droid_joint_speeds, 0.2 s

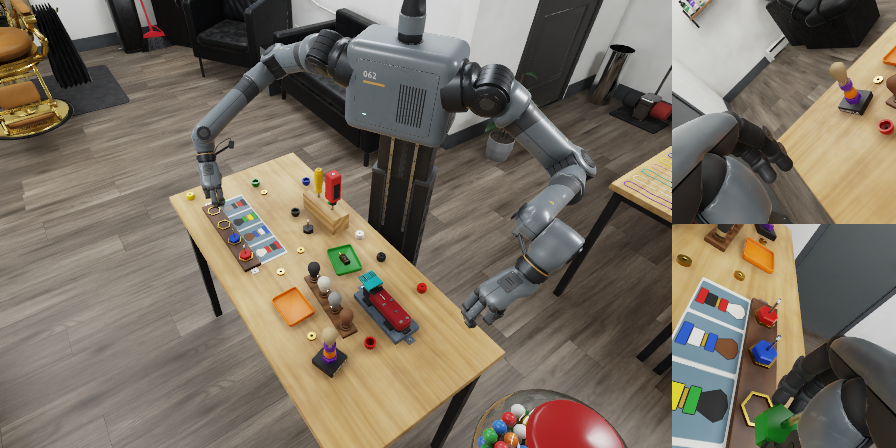R joints -41 59 13 90 109 -51 -82, 251 -554 100, -1 0 -100, 79 62 -1, 31, tips 17 23 123, 26 70 124, 6 70 125, -13 42 57. L joints -12 55 9 120 73 -69 -25, 467 367 288, 0 0 -100, -76 64 0, 58, tips 17 -9 124, 27 -84 125, 6 -84 124, -13 -40 66. Torso joints 836. Base. Camera 1092 294 1064, -65 -30 -69, -43 90 1

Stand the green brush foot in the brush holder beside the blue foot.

[0.87, -0.02, -0.66, -0.41, -0.21, -0.48, -0.66, 0.83, 0.000, 0.000, 0.000, 0.000, 0.000, 0.000, 0.000, 0.000, 0.000, 0.000, 0.000, 0.000, -0.01, -0.01, 0.00, 0.00, -0.01, 0.01, 0.00, 0.40, 0.000, 0.000, 0.000, 0.000, 0.000, 0.000, 0.000, 0.000, 0.000, 0.000, 0.000, 0.000, 0.005, 0.000, 0.000, 0.00]
